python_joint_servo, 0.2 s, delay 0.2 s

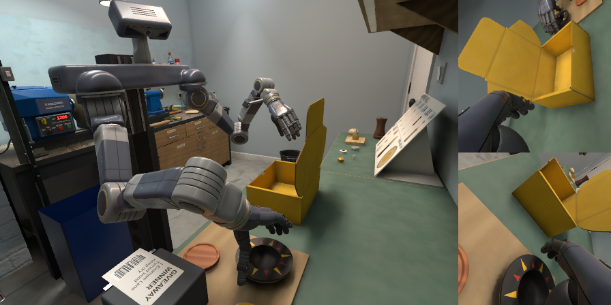R joints 30 56 -24 57 61 -97 -92, 605 -256 33, 26 1 -97, 3 100 1, 96, tips 15 -30 113, 21 123 113, 4 123 114, -13 124 111, -29 119 91. L joints 57 51 -42 111 64 -92 -36, 489 244 153, 35 9 -93, -57 81 -14, 96, tips 15 12 123, 21 -106 124, 4 -106 125, -13 -107 122, -28 -104 102. Torso joints 531. Base. Camera 764 -605 388, -51 80 -32, 85 52 -6
right.servo_j([0.519, 0.984, -0.416, 0.990, 1.058, -1.696, -1.611])
right.gripper.move(0.096)
right.move_thumb(0.015, -0.030, 0.113)
right.move_index(0.021, 0.123, 0.113)
right.move_middle(0.004, 0.123, 0.114)
right.move_ring(-0.013, 0.124, 0.111)
right.move_little(-0.029, 0.119, 0.091)
left.servo_j([0.989, 0.886, -0.740, 1.943, 1.125, -1.603, -0.628])
left.gripper.move(0.096)
left.move_thumb(0.015, 0.012, 0.123)
left.move_index(0.021, -0.106, 0.124)
left.move_middle(0.004, -0.106, 0.125)
left.move_ring(-0.013, -0.107, 0.122)
left.move_little(-0.028, -0.104, 0.102)
torso.move(0.531)
base.move(0.000, 0.000, 0.000)

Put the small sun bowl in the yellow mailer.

right.servo_j([0.519, 0.966, -0.419, 0.980, 1.051, -1.677, -1.630])
right.move_middle(0.004, 0.122, 0.114)
right.move_little(-0.029, 0.120, 0.090)
